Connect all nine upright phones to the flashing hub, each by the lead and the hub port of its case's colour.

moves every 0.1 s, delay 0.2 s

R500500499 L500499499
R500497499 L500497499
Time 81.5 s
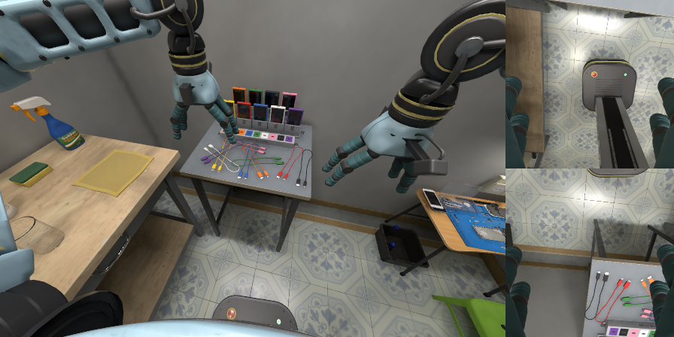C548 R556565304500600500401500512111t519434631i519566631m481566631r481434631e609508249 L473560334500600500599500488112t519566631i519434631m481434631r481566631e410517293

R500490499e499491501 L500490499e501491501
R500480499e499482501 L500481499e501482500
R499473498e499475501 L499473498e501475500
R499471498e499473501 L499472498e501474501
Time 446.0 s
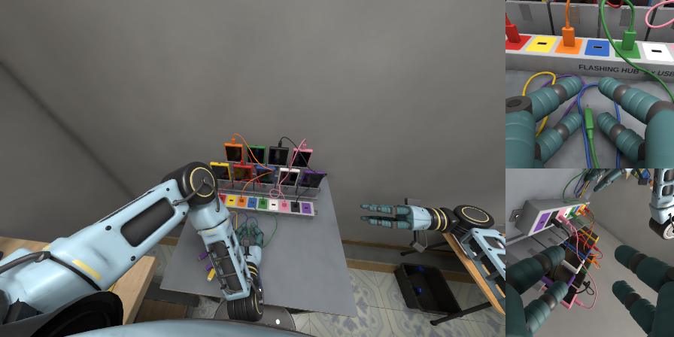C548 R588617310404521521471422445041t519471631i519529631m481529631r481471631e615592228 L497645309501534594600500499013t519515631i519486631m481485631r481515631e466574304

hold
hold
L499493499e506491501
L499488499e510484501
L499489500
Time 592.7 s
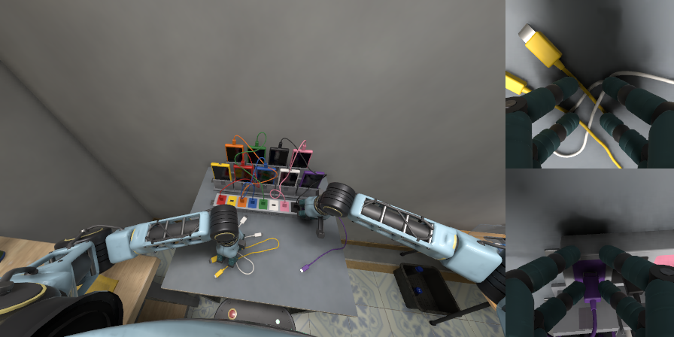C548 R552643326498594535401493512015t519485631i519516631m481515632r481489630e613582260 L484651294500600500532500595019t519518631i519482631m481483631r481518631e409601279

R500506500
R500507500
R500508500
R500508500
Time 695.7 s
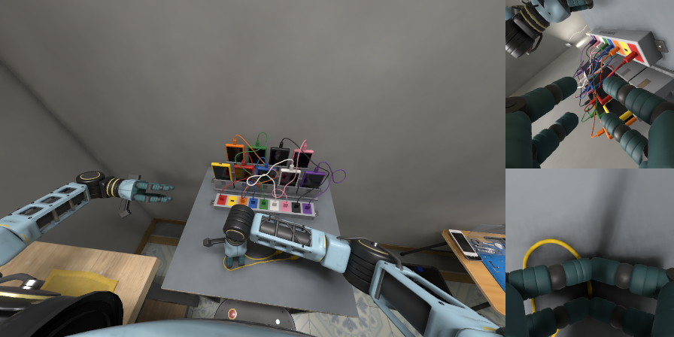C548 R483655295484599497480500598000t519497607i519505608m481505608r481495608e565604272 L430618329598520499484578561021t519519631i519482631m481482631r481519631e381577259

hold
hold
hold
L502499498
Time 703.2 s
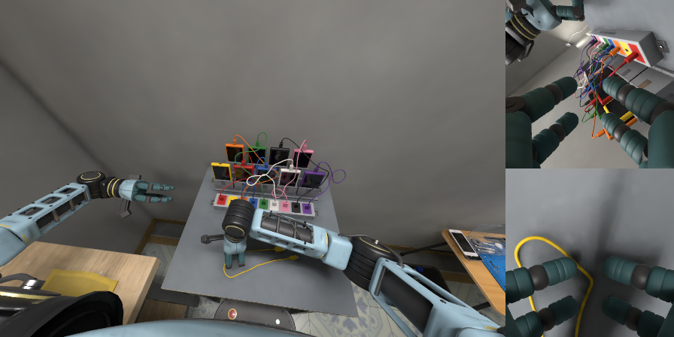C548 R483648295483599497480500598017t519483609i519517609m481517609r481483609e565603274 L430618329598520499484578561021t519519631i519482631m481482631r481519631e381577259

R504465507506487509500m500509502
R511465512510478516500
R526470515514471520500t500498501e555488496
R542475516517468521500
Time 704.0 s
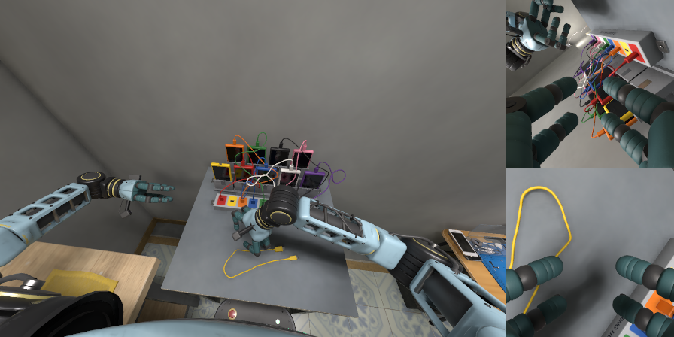C548 R499631302452587506443464574037t519473611i519527611m481527611r481473611e595596268 L430618329598520499484578561021t519519631i519482631m481482631r481519631e381577259

R573490506521479515500
R574492505521480515500
R574492504522482514500
R575492504522484513500
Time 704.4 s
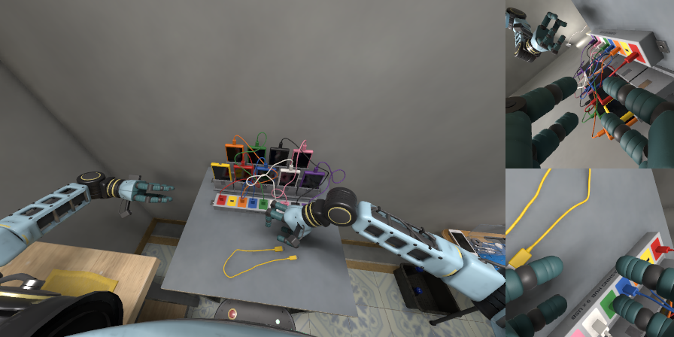C548 R522627305434575510436438546037t519473611i519527611m481527611r481473611e617585249 L430618329598520499485578561021t519519631i519482631m481482631r481519631e381577259

R575492504523485513500
R575492504524486512500
R574492503525486513500
R574491503526487513500
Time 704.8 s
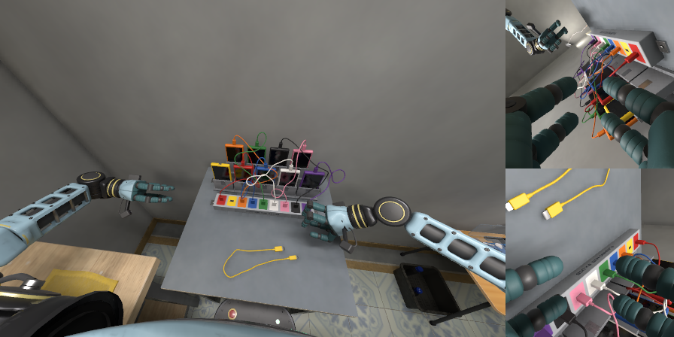C548 R546624306422561514441421516037t519473611i519527611m481527611r481473611e626571234 L430618329598520499484578561021t519519631i519482631m481482631r481519631e381577259

R574490502528488513500
R573488502531489514500
R569487503534490514500
R563488504536491514500
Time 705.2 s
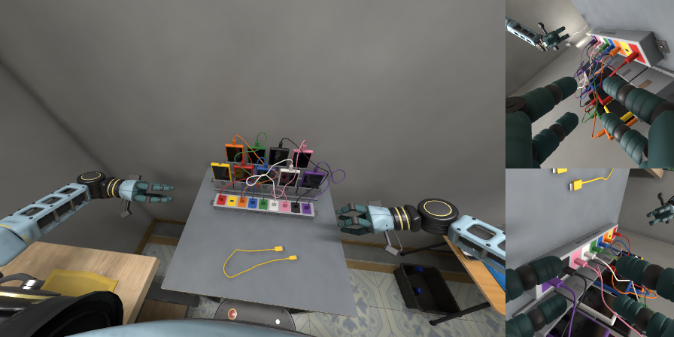C548 R570621307412544518454413482037t519473611i519527611m481527611r481473611e627564228 L430618329598520499484578561021t519519631i519482631m481482631r481519631e381577259

R548493507530493512500
R531500508522495509500
R516503506
hold
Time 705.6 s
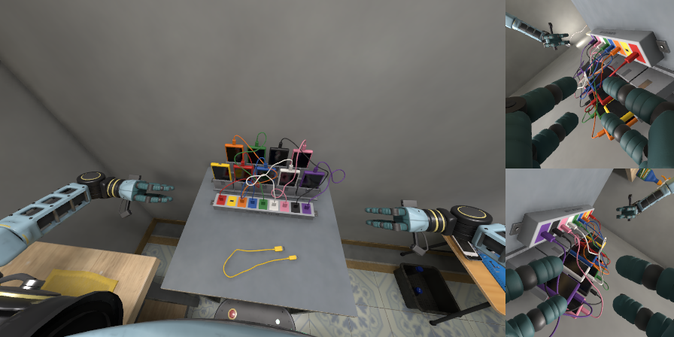C548 R588617309405523521469420448037t519473611i519527611m481527611r481473611e625572230 L429618329598521499484578561021t519519631i519482631m481482631r481519631e380577259

hold
R500500499
hold
hold
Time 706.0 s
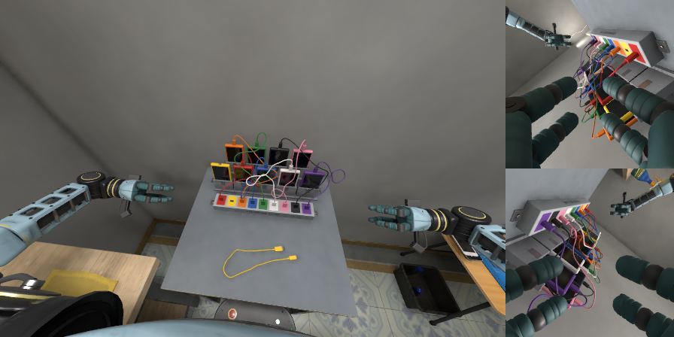C548 R589618310405521521471422445037t519473611i519527611m481527611r481473611e625575231 L430618329598520499484578561021t519519631i519482631m481482631r481519631e381577259

hold
hold
R499500499
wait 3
L503498494493498501500e497497495
L507497489486496501500e495493490
L517497486475493502500e494492486
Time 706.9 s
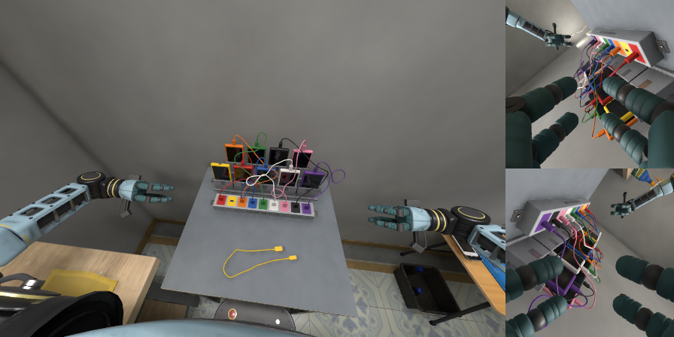C548 R589618310405521521471422445037t519473611i519527611m481527611r481473611e625575231 L430618329598521499484579559021t519519631i519482631m481482631r481519631e380577259

L528499485468491502500e495495485
L540502485462490502500e498503484
L549504484461489502500e501510484
L557506483460488501500e504516484
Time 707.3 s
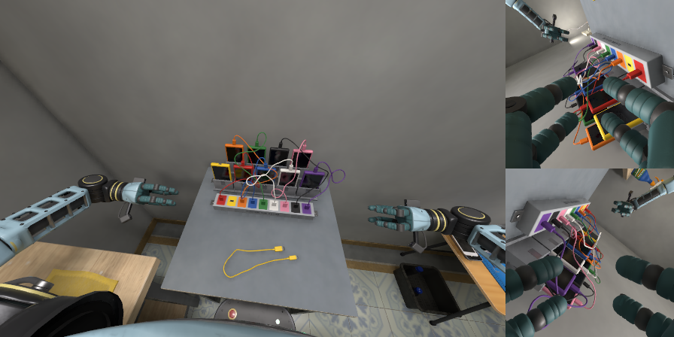C548 R589618310405521521471422445037t519473611i519527611m481527611r481473611e625575231 L438618325597523501478593528021t519519631i519482631m481482631r481519631e379575254

L562508482461488501500e507520486
L565509481462488501500e507518493
L566510480464488501500e506513500
L566512480465488501500e506511507
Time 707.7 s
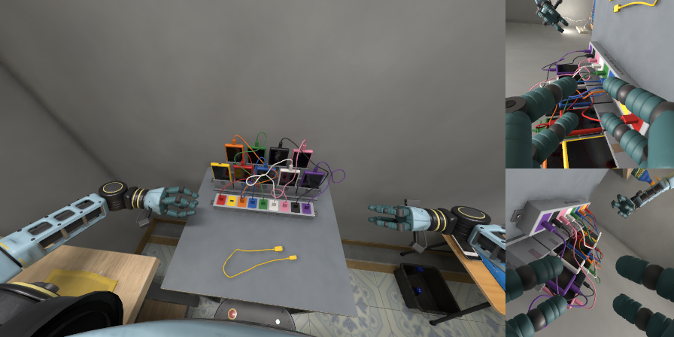C548 R589618311405521521471422445037t519473611i519527611m481527611r481473611e624575231 L458621319597526503475595481021t519519631i519482631m481482631r481519631e380580250

L565513480465488501500
L565514479465488501500
L564515478466488500500
L564516477466487500500
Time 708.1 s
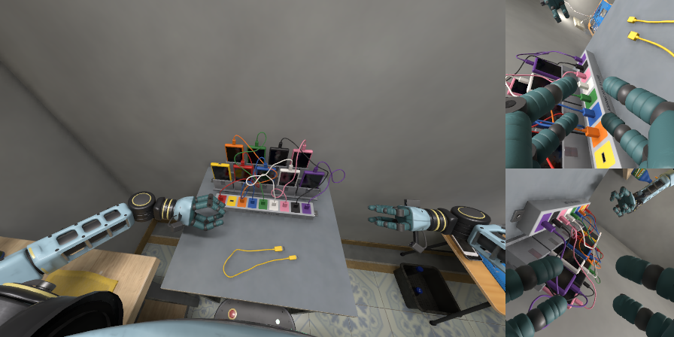C548 R589618311405521521471422445037t519473611i519527611m481527611r481473611e624575231 L480625313596528505480578441021t519519631i519482631m481482631r481519631e383585253

L564517476465487500500
L562519476464486500500
L560522475463486500500e525519530
L554525476462485499500e526517530
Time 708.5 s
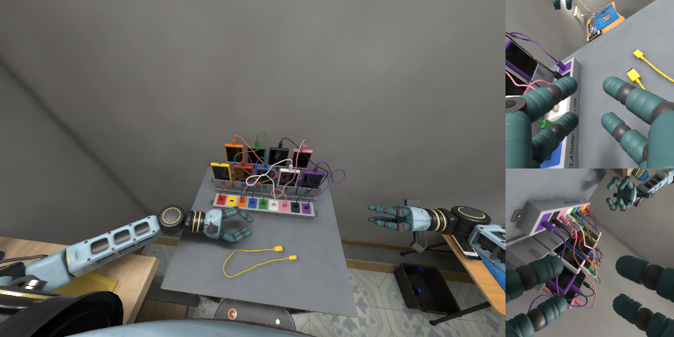C548 R589618311405521521471422445037t519473611i519527611m481527611r481473611e624575231 L501631306595531507491548413021t519519631i519482631m481482631r481519631e389593259

L546528477463486499500
L533529481471489499500
L521528485481493500500
L510520491490496501500
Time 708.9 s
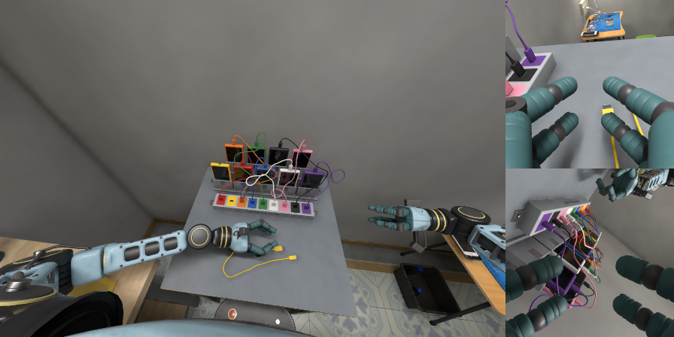C548 R589618310405521521471422445037t519473611i519527611m481527611r481473611e624575231 L518640298594533509507508401021t519519631i519482631m481482631r481519631e398599267

hold
L500504499
hold
hold
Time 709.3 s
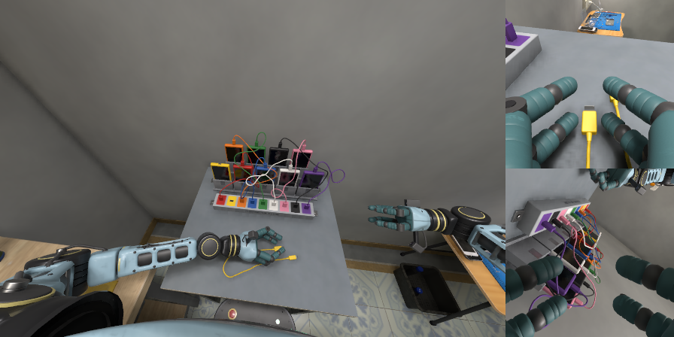C548 R589618311405521521471422445037t519473611i519527611m481527611r481473611e624575231 L520645296593534510511500401021t519519631i519482631m481482631r481519631e401601267

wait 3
L498500500
L497500500
hold
hold
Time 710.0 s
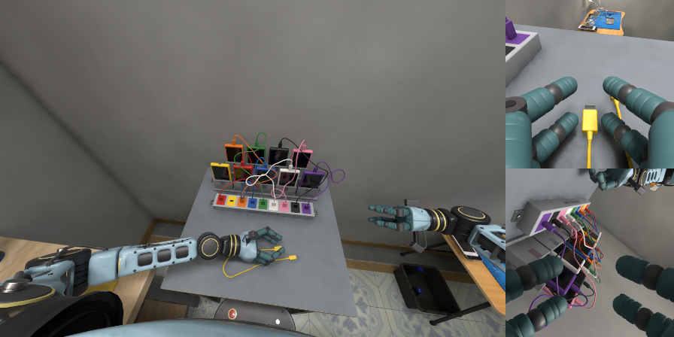C548 R589618310405521521471422445037t519473611i519527611m481527611r481473611e624575231 L520645297593534510510500401021t519519631i519482631m481482631r481519631e401601267

hold
hold
L501500499
L503501499501501499500
L504502499
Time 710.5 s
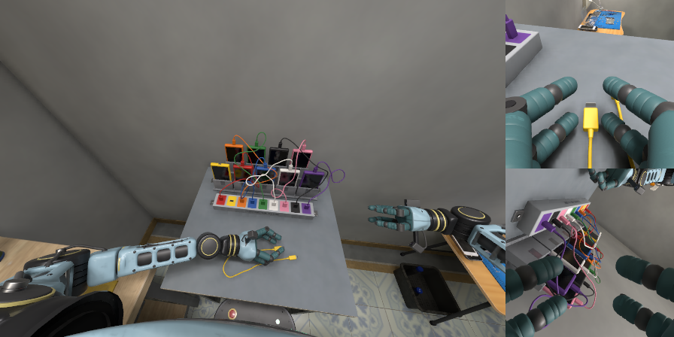C548 R589618311405521521471422445037t519473611i519527611m481527611r481473611e624575231 L520646297593535510510500401021t519519631i519482631m481482631r481519631e400601267

L503504499
L501505499
L499506499
L499505499
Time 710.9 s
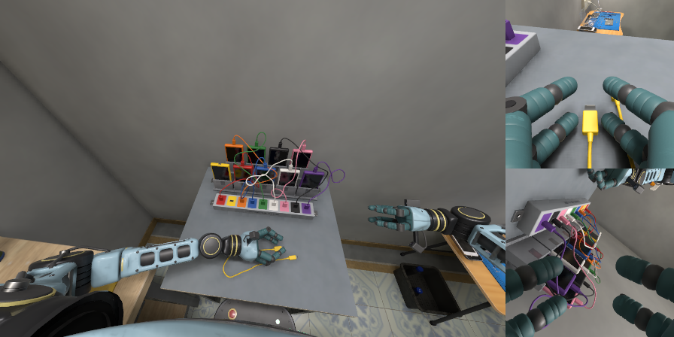C548 R589618310405521521471422445037t519473611i519527611m481527611r481473611e624575231 L521647297594534509510501400021t519519631i519482631m481482631r481519631e402603266

L499504499
L499503500
L499503500
L499502499
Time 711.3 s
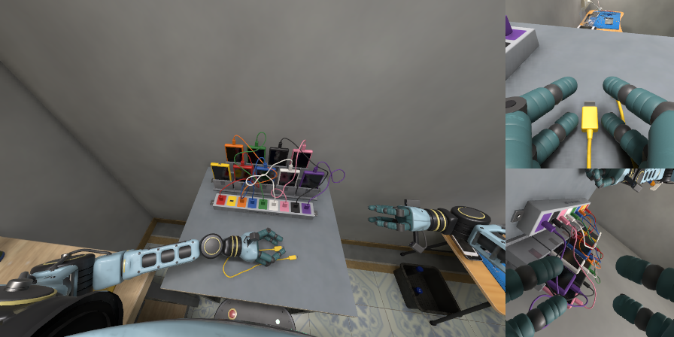C548 R589618311405521521471422445037t519473611i519527611m481527611r481473611e624575231 L521648297594534509510500400021t519519631i519482631m481482631r481519631e403604265

L499500499
Lr500499500
hold
hold
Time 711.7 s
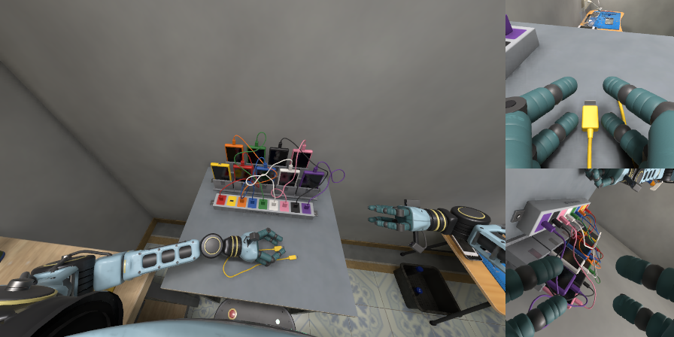C548 R589618311405521521471422445037t519473611i519527611m481527611r481473611e624575231 L521649297594534509510500400021t519519631i519482631m481482631r481519631e403604265

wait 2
Lt500497500i500503500m500503500r500501500
Lm500516498r500494500
Lm500515499r500484498
Lm500514498
Lm500517495
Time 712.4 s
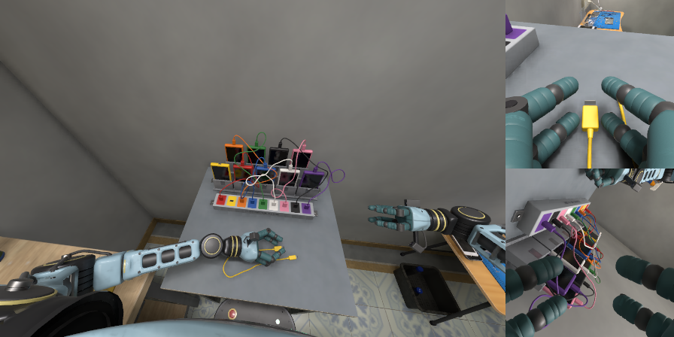C548 R589618311405521521471422445037t519473611i519527611m481527611r481473611e624575231 L521649297594534509510500400016t519516631i519484631m481488631r481518631e403604265

Lm500521491
hold
L500500499m500519491r500486495
hold
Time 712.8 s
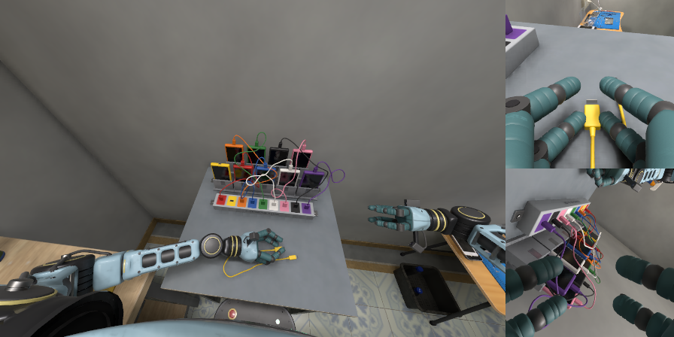C548 R589618311405521521471422445037t519473611i519527611m481527611r481473611e624575231 L521648297594534509510500400015t519516631i519484631m481490633r481517633e403604265

hold
Lm500518492r500485495
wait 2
L499486499
L499473499503501502500e491485516
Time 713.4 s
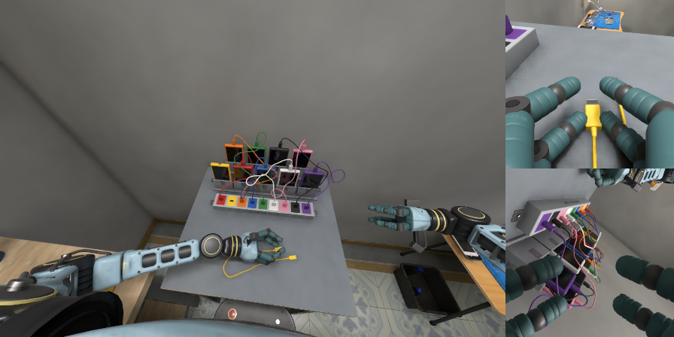C548 R589618311405521521471422445037t519473611i519527611m481527611r481473611e624575231 L521648297594534509510500400015t519516631i519484631m481490633r481517633e403604265

L499466499510503506500e491490506
L498470500517504512500
L495475502523505517500
L491478507528506521500
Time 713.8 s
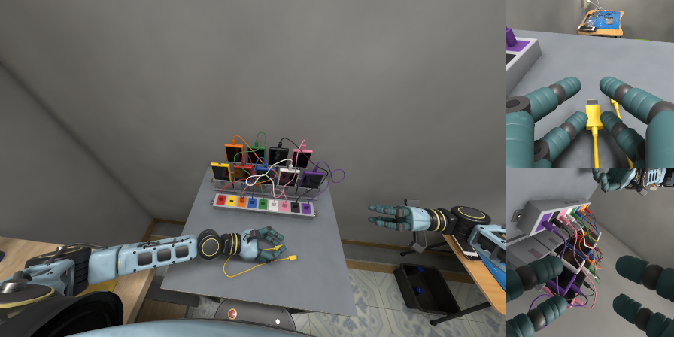C548 R589618310404521521471422445037t519473611i519527611m481527611r481473611e624575231 L521641296593537509507507400015t519516631i519484631m481491632r481518634e400601267

L486480512531509525500
L482483516531512527500
L479486519530515528500
L476489520529517529500
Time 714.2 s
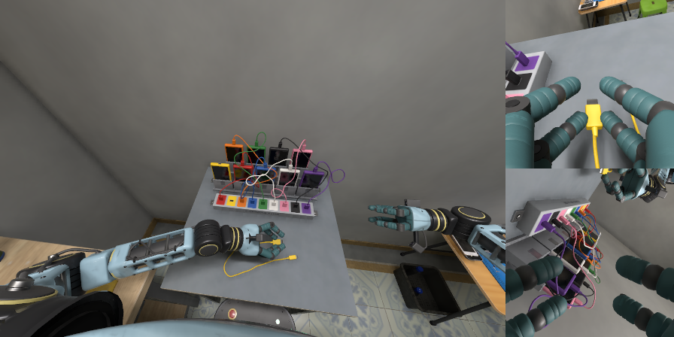C548 R589618311404521521471422445037t519473611i519527611m481527611r481473611e624575231 L518634299582555516493538408015t519516631i519485631m481491632r481518634e400601267

L473491522527519529500
L471492523525520530500
L470494525523522531500
L468496526521523532500
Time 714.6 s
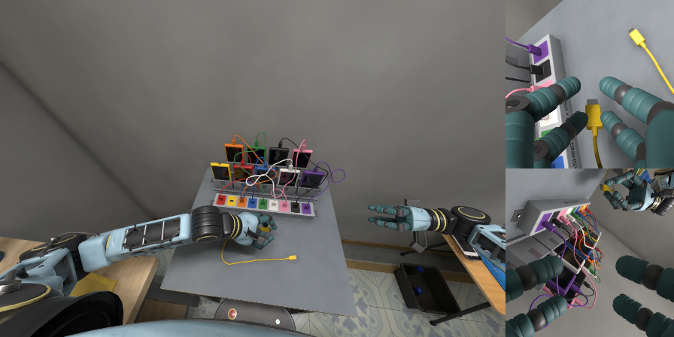C548 R589618310405521521471422445037t519473611i519527611m481527611r481473611e624575231 L510631306564573523460558429015t519516631i519485631m481491632r481518634e400595277

L467498528518524532500
L466499528516525532500
L465500529514526533500
L465502529511527534500
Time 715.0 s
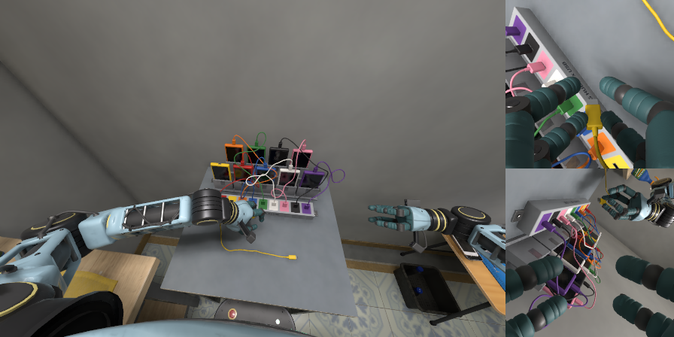C548 R589618310405521521471422445037t519473611i519527611m481527611r481473611e624575231 L499630315542586529425551458015t519516631i519485631m481491632r481518634e401588285

L466504530509528534500
L468507529506529534500
L472511527504526531500
L479518523502518522500
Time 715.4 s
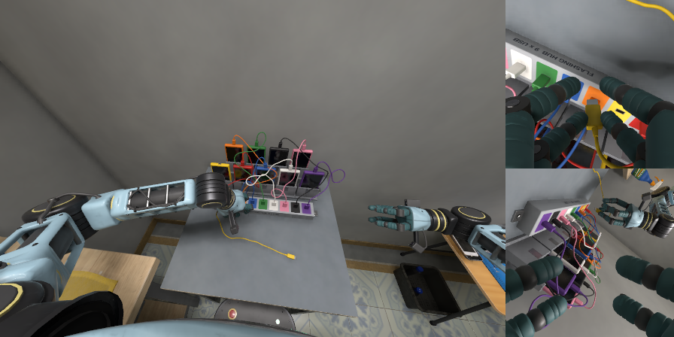C548 R589618310405521521471422445037t519473611i519527611m481527611r481473611e624575231 L487631325517593532403521491015t519516631i519485631m481491632r481518634e404582292

L486521517
L492517510
L496509504500501501500
hold
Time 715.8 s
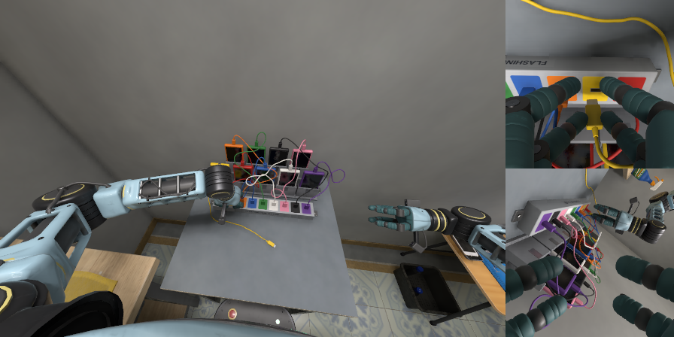C548 R589618310405521521471422445037t519473611i519527611m481527611r481473611e624575231 L480636333500595532401497511015t519516631i519485631m481491632r481518634e406581294

hold
hold
hold
hold
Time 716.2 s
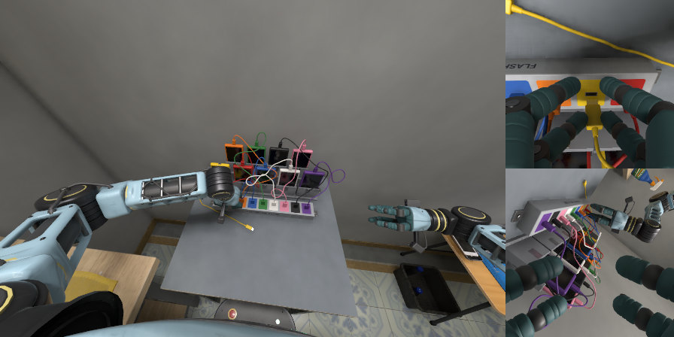C548 R589618310405521521471422445037t519473611i519527611m481527611r481473611e624575231 L480638334500595532401496511015t519516631i519485631m481491632r481518634e406581294

hold
hold
hold
hold
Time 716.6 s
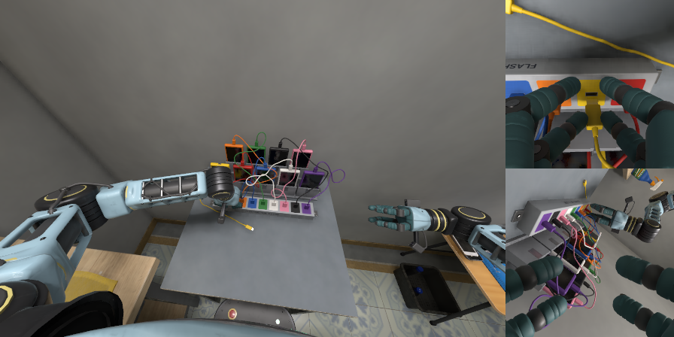C548 R589618310405521521471422445037t519473611i519527611m481527611r481473611e624575231 L480638334500595532401496511015t519516631i519485631m481491632r481518634e406581294

hold
hold
hold
hold
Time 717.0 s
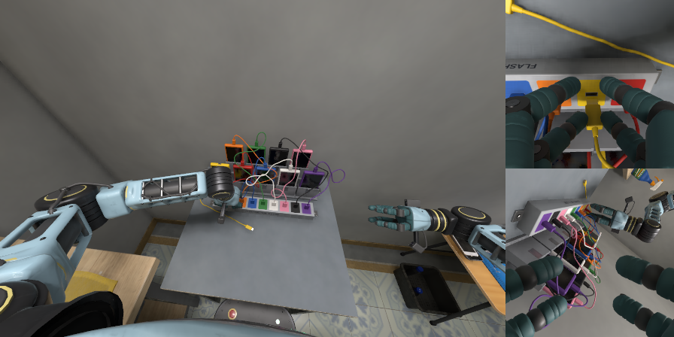C548 R589618310405521521471422445037t519473611i519527611m481527611r481473611e624575231 L480638334500595532401496511015t519516631i519485631m481491632r481518634e406581294

hold
hold
hold
hold
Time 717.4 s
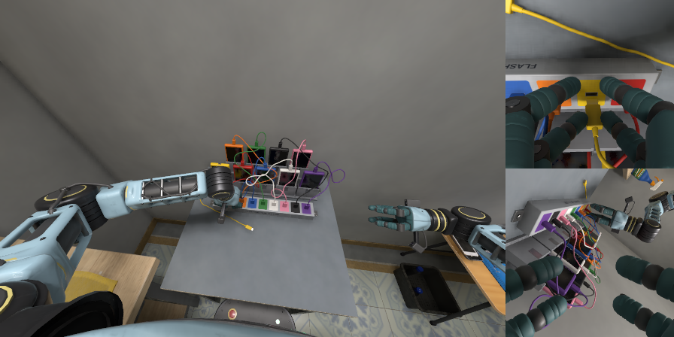C548 R589618310405521521471422445037t519473611i519527611m481527611r481473611e624575231 L480638334500595532401496511015t519516631i519485631m481491632r481518634e406581294

hold
hold
hold
hold
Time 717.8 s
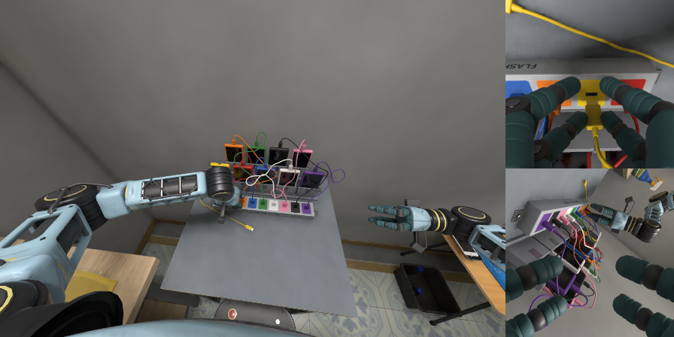C548 R589618310405521521471422445037t519473611i519527611m481527611r481473611e624575231 L480638334500595532401496511015t519516631i519485631m481491632r481518634e406581294

hold
hold
hold
hold
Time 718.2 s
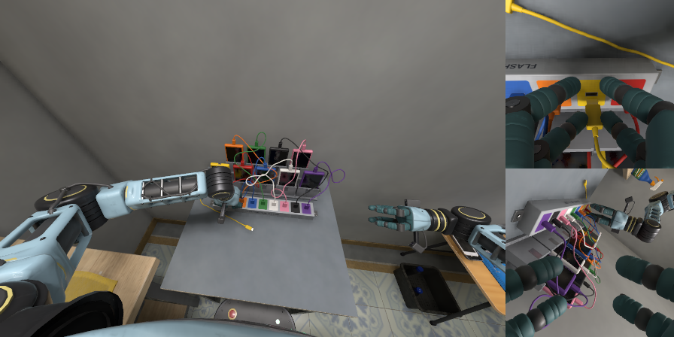C548 R589618310405521521471422445037t519473611i519527611m481527611r481473611e624575231 L480638334500595532401496511015t519516631i519485631m481491632r481518634e406581294

hold
hold
hold
hold
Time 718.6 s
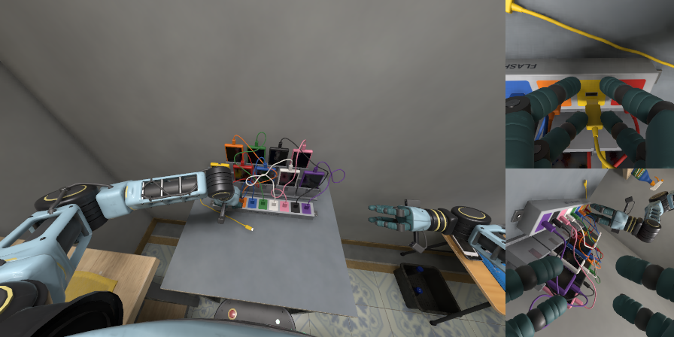C548 R589618310405521521471422445037t519473611i519527611m481527611r481473611e624575231 L480638334500595532401496511015t519516631i519485631m481491632r481518634e406581294

hold
hold
hold
hold
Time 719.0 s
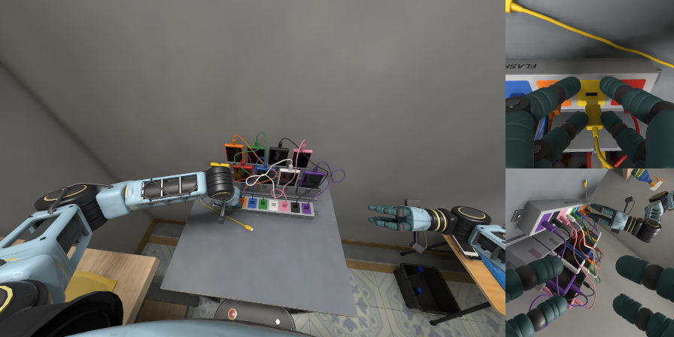C548 R589618310405521521471422445037t519473611i519527611m481527611r481473611e624575231 L480638334500595532401496511015t519516631i519485631m481491632r481518634e406581294

hold
hold
hold
hold
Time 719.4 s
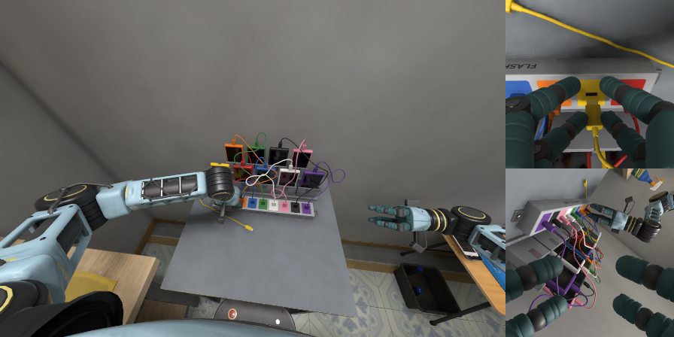C548 R589618310405521521471422445037t519473611i519527611m481527611r481473611e624575231 L480638334500595532401496511015t519516631i519485631m481491632r481518634e406581294

hold
hold
hold
hold
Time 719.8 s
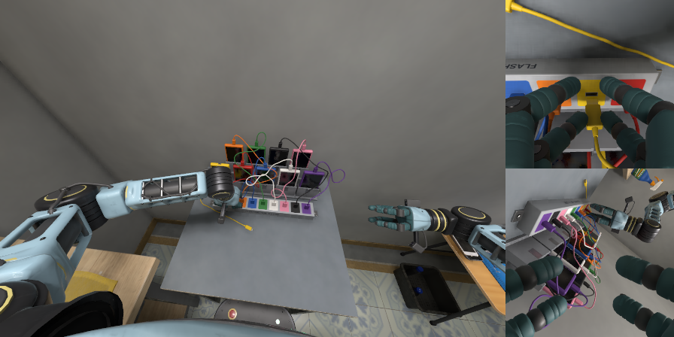C548 R589618310405521521471422445037t519473611i519527611m481527611r481473611e624575231 L480638334500595532401496511015t519516631i519485631m481491632r481518634e406581294

hold
hold
hold
hold
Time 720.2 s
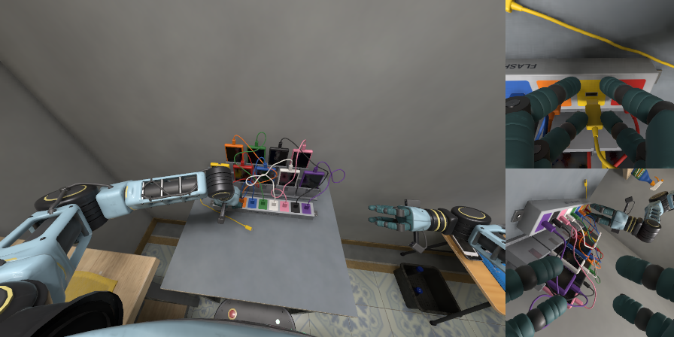C548 R589618310405521521471422445037t519473611i519527611m481527611r481473611e624575231 L480638334500595532401496511015t519516631i519485631m481491632r481518634e406581294

hold
hold
hold
hold
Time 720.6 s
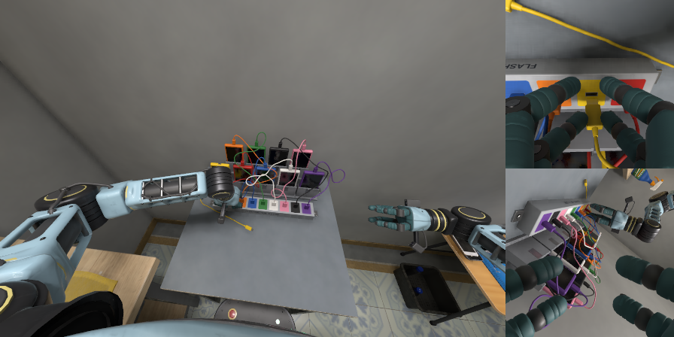C548 R589618310405521521471422445037t519473611i519527611m481527611r481473611e624575231 L480638334500595532401496511015t519516631i519485631m481491632r481518634e406581294

hold
hold
hold
hold
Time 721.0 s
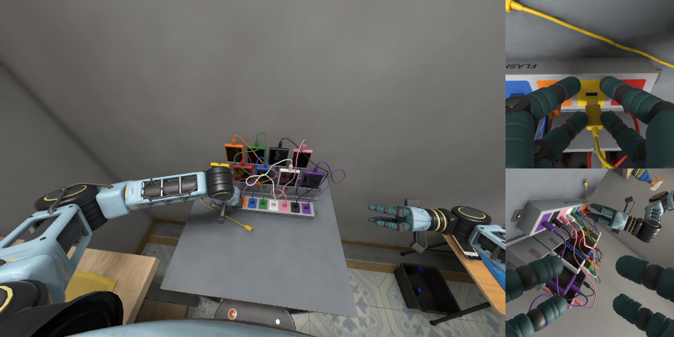C548 R589618310405521521471422445037t519473611i519527611m481527611r481473611e624575231 L480638334500595532401496511015t519516631i519485631m481491632r481518634e406581294

hold
hold
hold
hold
